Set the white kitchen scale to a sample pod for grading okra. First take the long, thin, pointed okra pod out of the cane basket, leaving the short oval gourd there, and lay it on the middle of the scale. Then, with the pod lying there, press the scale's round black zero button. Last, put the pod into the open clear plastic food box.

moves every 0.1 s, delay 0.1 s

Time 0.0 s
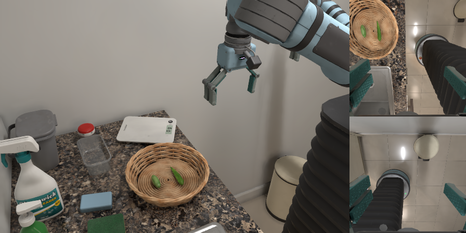C533 R642621545500600500591500541120e666583493 L539601422500600500591500541120e537530364

hold
L498501501
L491503503502501501500
L479508507505503501500
L466516510506504502500
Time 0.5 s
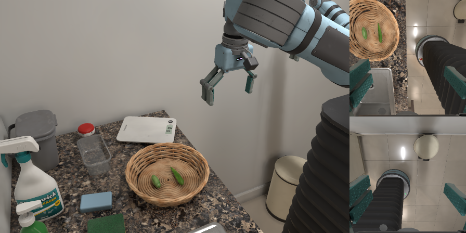C533 R642621545500600500591500541120e666583493 L536601423499600502592500540120e536532363

L455526510506504503500
L448537505506502504500
L449548498503501504500
Re501500500 L456558490499500504500e497568499
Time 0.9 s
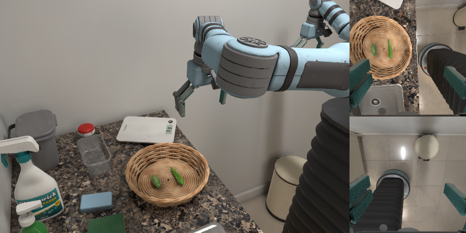C533 R642621545500600500591500541120e666583493 L517614427499599511594497535120e530553361

L467564482496499503500
L480564480494498501500
L491557479492499500500
L499543483493500500500
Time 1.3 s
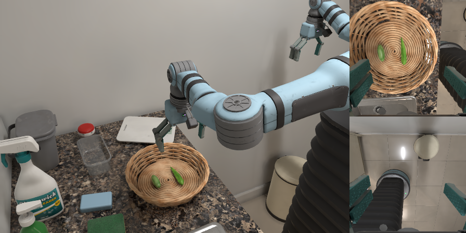C533 R642621545500600500591500541120e666583493 L505641419500600506593498536120e531579361

L501525489495500501500
hold
L501501499
hold
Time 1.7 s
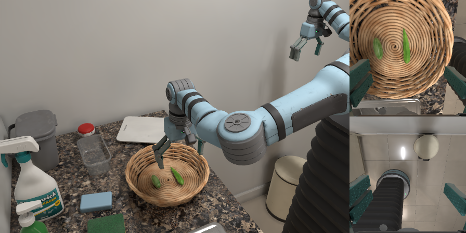C533 R642621545500600500591500541120e666583493 L505650415500600500593500536120e533590362

hold
L500503500500500500460
L500507499501500500460
L500511499503499501460
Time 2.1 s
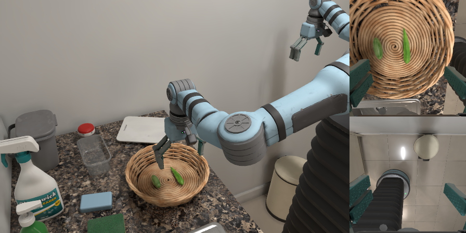C533 R642621545500600500591500541120e666583493 L505651415500600500593500536120e534590362

L500515499505499502500
L500519499508499503500
L500523499510498504460
L501524499510498504460
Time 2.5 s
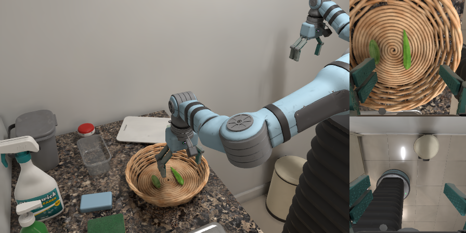C533 R642621545500600500591500541120e666583493 L505659415497600509593500537099e534588359

L501522499508498504460
L500516499505499502470
L500511500503499501500
L500505501
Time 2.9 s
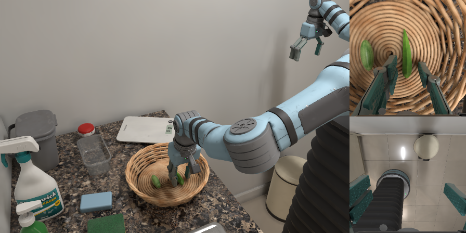C533 R642621545500600500591500541120e666583493 L505667414493598518592500539038e536588355

L500502501500500501471
L500501500
L501500499500500500500
hold
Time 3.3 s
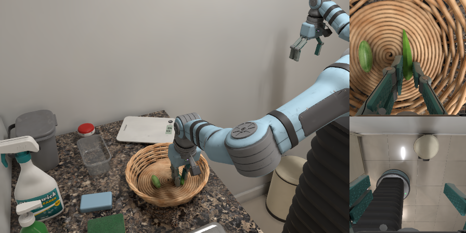C533 R642621545500600500591500541120e666583493 L505668415492598519592500539016e537590355

hold
hold
L499494502
L498487505
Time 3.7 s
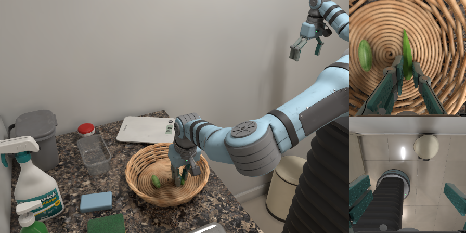C533 R642621545500600500591500541120e666583493 L505668414492598519592500539015e537590354

L496480509
L494474514
L491468521
L489465528501498500500
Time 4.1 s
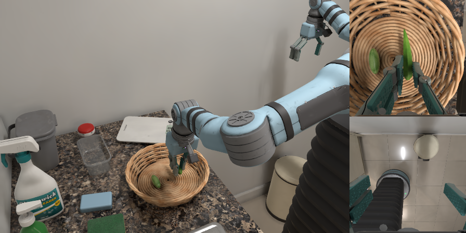C533 R642621545500600500591500541120e666583493 L503658419492598518592500539015e534585356

L487464533502495501500
L485465536502492502500
L485466537503490503500
L485467539503488504500
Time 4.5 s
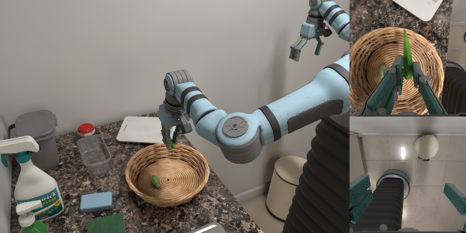C533 R642621545500600500591500541120e666583493 L497643433490597520588500547015e534594368

L484469540503487504500
L484470541504487504500
L484471542504486504500
L484471543504486504500
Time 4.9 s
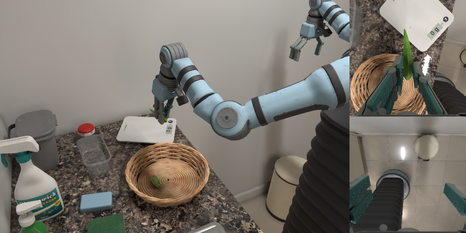C533 R642621545500600500591500541120e666583493 L490630449483596522578500562015e534599391

L483473544503487505500
L482475544503488505500
L483478542503490504500
L485482538503492504500
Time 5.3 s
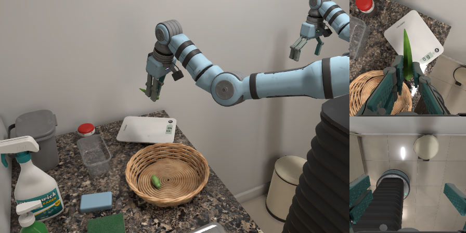C533 R642621545500600500591500541120e666583493 L483619467477595522566499575015e537590415

L488488529
L492493521
L496496511
L498498504
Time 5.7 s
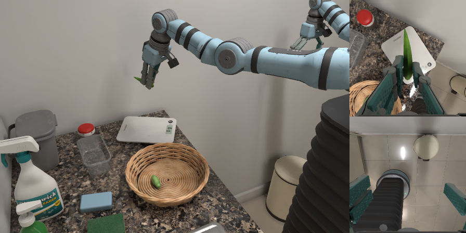C533 R642622545500600500591500541120e666583493 L478615478473594522562499579015e540574428

L499499501500500501490
hold
hold
hold
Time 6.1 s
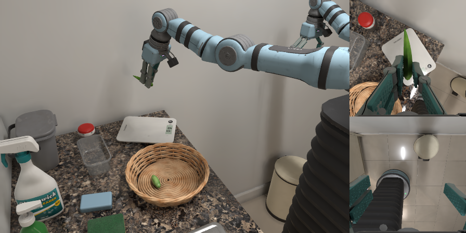C533 R642621545500600500591500541120e666583493 L478615479472593522562500579015e540572429

R501501500 L501501500
R501505500e500505500 L501505500e500506500
R500510499e500511500 L500511500e500512500
R500517499e500518500 L500517500e500518500
R500521500e500521500 L500521500e500522500
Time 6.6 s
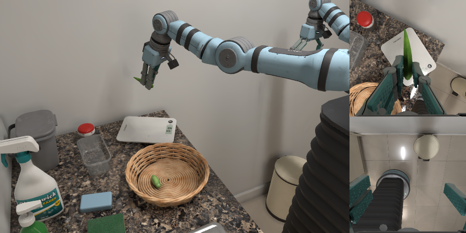C533 R642624545500600500591500541120e666585493 L478617479472593522562500579015e540574429

R500526501e500524500 L500526500e500525500
R500526500e500524500 L500526500e500525500
R500523500e500523500 L500523500e500524500
R500522500e500523500 L500522500e500523500
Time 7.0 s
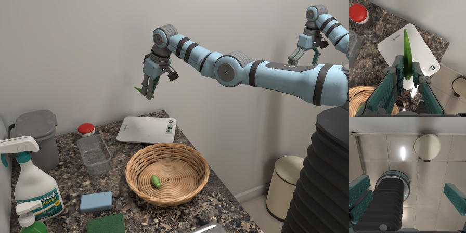C533 R642635545500600500591500541120e666595493 L478628479472593522562500579015e540584429

R501521499e500523500 L500521499e500523500
R501522499e500523500 L501521499e500523500
R500521500e500521500 L501520500e500521500
R500519500e500519500 L500519501e500520500
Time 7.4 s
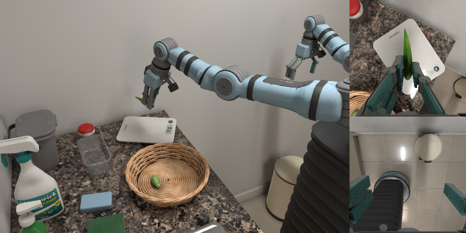C533 R642644545500600500591500541120e666605493 L478638479472593522562500579015e540594429

R500521500e500521500 L500521500e500521500
R500521500e500522500 L500521499e500522500
R500522500e500522500 L500521499e500523500
R500522500e500523500 L500522500e500523500
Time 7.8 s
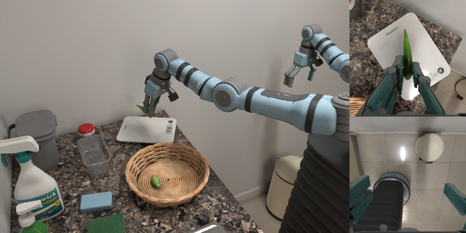C533 R642653545500600500591500541120e666614493 L478647479472593522562500579015e540603429

R500524499e500524500 L500524500e500523500
R500522500e500523500 L500522500e500523500
R501520500e500521500 L500520500e500522500
R501518500e500520500 L501518500e500520500
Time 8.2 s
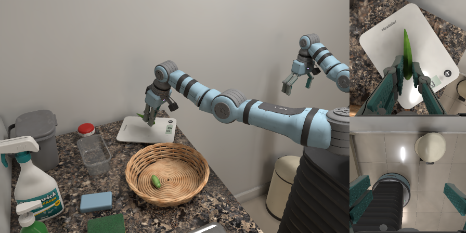C533 R642663545500600500591500541120e666624493 L478656479472593522562500579015e540613429

R500513500e500516501 L501513500e500516501
R500507500 L500507500
hold
hold
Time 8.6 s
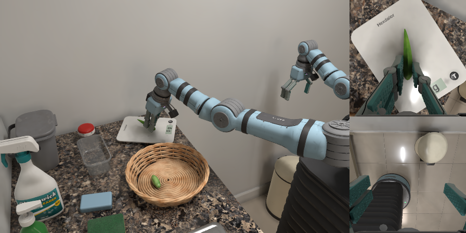C533 R642669545500600500591500541120e666631493 L478662479472593522562500579015e540620429

hold
hold
hold
L501504500
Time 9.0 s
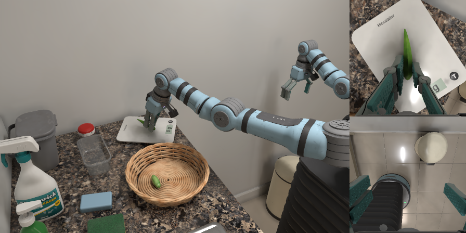C533 R642669545500600500591500541120e666630493 L478662479472593522562500579015e540619429

R500501499 L501507500500499500500
L500507500
L500505499500500500524
hold
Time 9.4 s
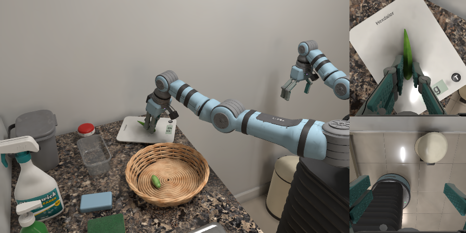C533 R642669545500600500591500541120e666631493 L478665479472593522561500579015e540620429

hold
hold
R500500500
hold
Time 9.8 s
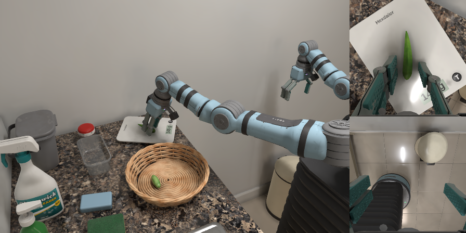C533 R642669545500600500591500541120e666631493 L478665479472593522561500579039e540621429

hold
L500494501
L502486502500501501461
L507477507501502501500
